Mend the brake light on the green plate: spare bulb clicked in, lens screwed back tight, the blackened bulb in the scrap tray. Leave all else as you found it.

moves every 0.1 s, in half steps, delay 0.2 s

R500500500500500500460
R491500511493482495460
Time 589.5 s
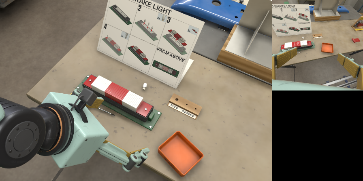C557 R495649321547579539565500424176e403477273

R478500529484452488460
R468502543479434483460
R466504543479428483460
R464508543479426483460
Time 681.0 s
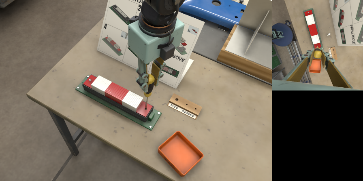C557 R516662367500600499576500565031e440504316

R500502502500418502500
R500502502500418500500
R500502500500416500500
R500502500502416500500
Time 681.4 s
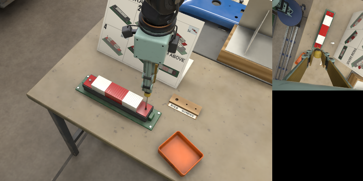C557 R516662367500600499524501597031e440504316

R500502500502416502500
R500502502500418500500
R498502502500418500500
R498502502500416500500
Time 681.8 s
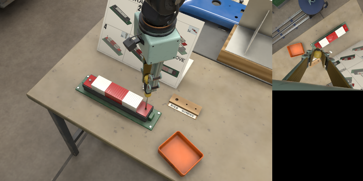C557 R516662367500600500462500593031e440504316

R500502500502416502500
R500502500502416502500
R500502500500418500500
R498502502500418500500
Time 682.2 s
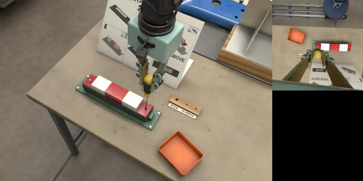C557 R516662367500600500415500553031e440504316

R498502500500416500500
R500502500500416502500
R500502500502418502500
R500502500500418500500
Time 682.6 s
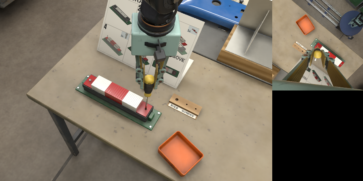C557 R516662368500600500400500493031e440504316

R498502500500416500500
R498502500500416500500
R500502500500416500500
R500502498500416502500
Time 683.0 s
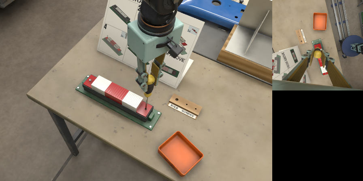C557 R516662368500600500423500437031e440504316

R500502500500418502500
R500500500500428500500
R498494500500458500500
R500488500500496500500
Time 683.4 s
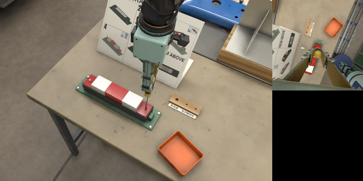C557 R516662367500600500473500404031e440504316

R500488500502540502500
R500494500500570502500
R500500500500582500500
R500500502500582500500
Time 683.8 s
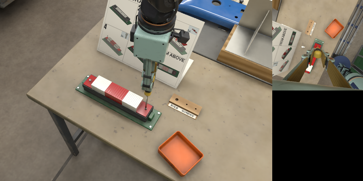C557 R516660367500600500465500406031e439503315

R500500500500582500500
R500500500500582500500
R500500500500582500500
R500498500500582500500
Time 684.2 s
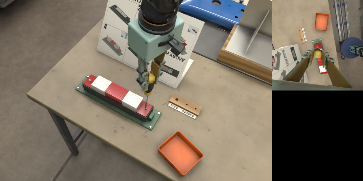C557 R516660367500600500417500444031e439503315

R502498500500582500500
R502500500498582500500
R500500502498582500500
R500500502500582500500
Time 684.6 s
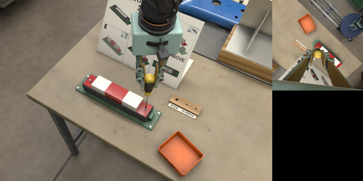C557 R516660367500600500400500501031e439503315

R500500500500582500500
R500500498500582500500
R500500500500582500500
R500498500500582500500
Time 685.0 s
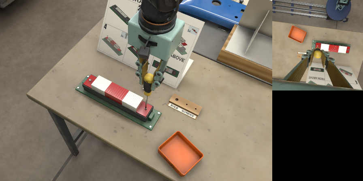C557 R516660368500600500419500559031e439503316

R502498500500582500500
R502500500500582500500
R500500500500582500500
R500500500500582500500
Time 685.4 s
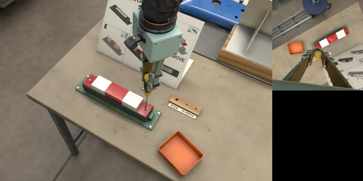C557 R516660367500600500468500595031e439503316

R500500500500582500500
R500500498500582500500
R500500498500584500500
R500498500500584500500
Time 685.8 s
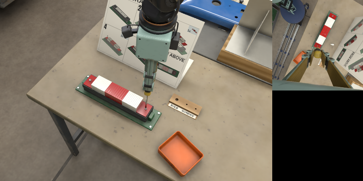C557 R516660367500600500529500596031e439503316

R500498500500582500500
R500500500500582500500
R500500500500582500500
R498500500500582500500
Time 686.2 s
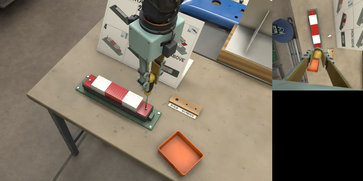C557 R516660367500600500579500561031e439503315

R498500500500572500500
R500500500500542500500
hold
hold
